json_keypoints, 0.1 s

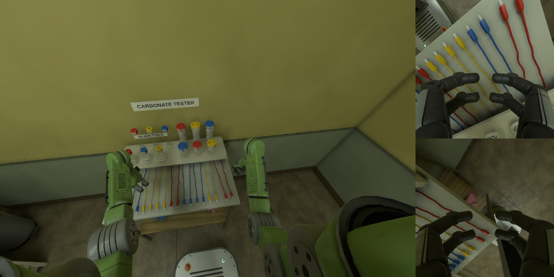R 482 -271 99, 0 0 -100, -75 -66 0, 35, tips 18 -26 131, 18 25 130, -18 25 130, -18 -25 130. L 496 321 91, 0 1 -100, 57 82 1, 19, tips 18 18 127, 18 -16 126, -18 -16 126, -18 16 126. Base. Camera 113 -11 832, 68 -9 -73, -13 -99 0
{"right": {"points": [482.1, -270.5, 218.5, 503.0, -252.3, 98.5, 461.4, -288.9, 98.5], "thumb": [18.4, -26.4, 130.5], "index": [18.4, 25.0, 130.2], "middle": [-18.4, 25.0, 130.2], "ring": [-18.4, -24.7, 130.2]}, "left": {"points": [496.0, 320.0, 210.6, 506.9, 337.3, 90.7, 485.0, 305.6, 90.4], "thumb": [18.4, 18.5, 127.1], "index": [18.4, -16.0, 126.1], "middle": [-18.4, -16.0, 126.1], "ring": [-18.4, 16.1, 126.1]}, "base": [0.0, 0.0, 0.000]}

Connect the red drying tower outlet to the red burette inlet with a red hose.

{"right": {"points": [470.2, -226.4, 202.3, 485.5, -201.6, 82.3, 454.7, -251.4, 82.4], "thumb": [18.4, -27.3, 130.7], "index": [18.4, 27.5, 130.7], "middle": [-18.4, 27.5, 130.7], "ring": [-18.4, -27.5, 130.7]}, "left": {"points": [487.9, 231.5, 208.9, 513.0, 244.9, 89.0, 462.7, 218.6, 88.9], "thumb": [18.4, 27.3, 130.0], "index": [18.4, -26.6, 130.3], "middle": [-18.4, -26.7, 130.3], "ring": [-18.4, 26.7, 130.3]}, "base": [0.0, 0.1, 0.000]}
